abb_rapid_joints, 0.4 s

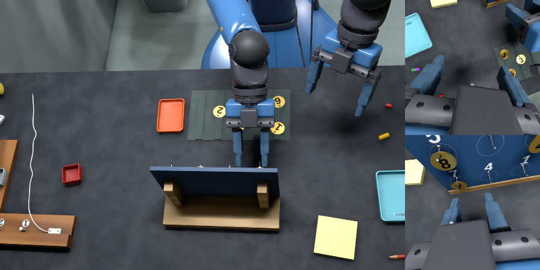R joints -19 25 69 -23 -49 31, 727 -64 913, 76 -5 -65, -7 -100 0, 42. L joints -7 23 97 10 -93 -25, 643 106 999, 42 -24 -87, -56 -83 -5, 94. Torso joints 722. Camera 1127 -4 1883, -43 -15 -89, -1 99 -16
T_ROB_R: MoveAbsJ [-18.8,24.7,69.3,-22.7,-48.8,30.5], vmax, fine, tool0;
T_ROB_R: g_MoveTo 41.9;
T_ROB_L: MoveAbsJ [-7.0,23.4,96.5,10.5,-92.7,-24.6], vmax, fine, tool0;
T_ROB_L: g_MoveTo 94.0;
Set_torso [722.3];

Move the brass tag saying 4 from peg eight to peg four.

T_ROB_R: MoveAbsJ [-10.0,19.7,85.6,-12.6,-56.5,16.0], vmax, fine, tool0;
T_ROB_L: MoveAbsJ [-7.0,23.4,96.6,10.4,-92.7,-24.6], vmax, fine, tool0;
